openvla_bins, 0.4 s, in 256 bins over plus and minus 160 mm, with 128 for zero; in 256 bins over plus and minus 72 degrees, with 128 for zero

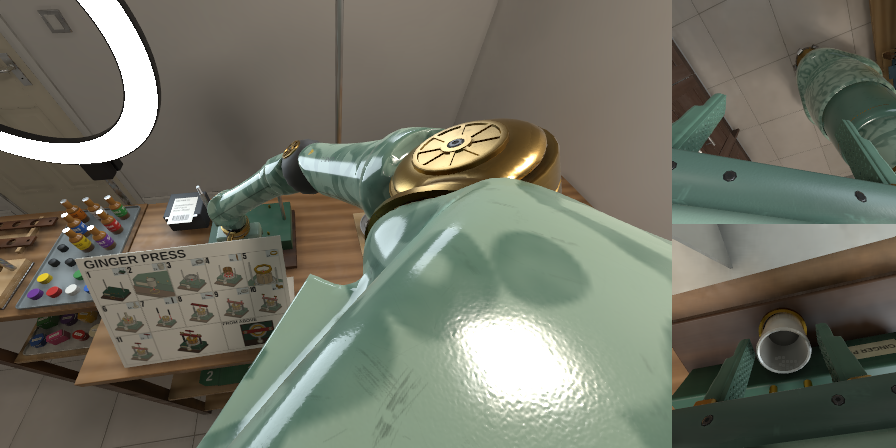R -259 92 819, 0 63 78, -99 11 -9, 62. L -274 642 286, 1 63 77, 45 -69 56, 110. Base. Head -63 51. Camera 1568, 0 -63 -77

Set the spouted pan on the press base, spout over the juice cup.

130 105 101 128 136 138 144 128 128 128 128 128 128 255 128 128 128 128 128
